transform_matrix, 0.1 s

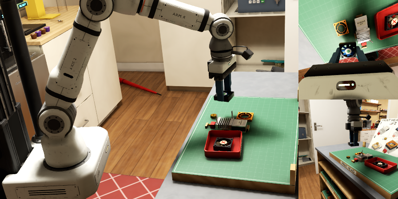R 606 64 118, 0 0 -100, -45 -89 0, 49. Camera 549 -1164 685, -14 90 -42, 99 9 -12
matrix: 0.894 -0.449 0.003 0.606 -0.449 -0.894 -0.002 0.064 0.004 0.000 -1.000 0.118; gripper: 0.049

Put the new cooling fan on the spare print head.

matrix: 0.950 -0.312 0.003 0.603 -0.312 -0.950 -0.001 0.016 0.003 0.000 -1.000 0.116; gripper: 0.039
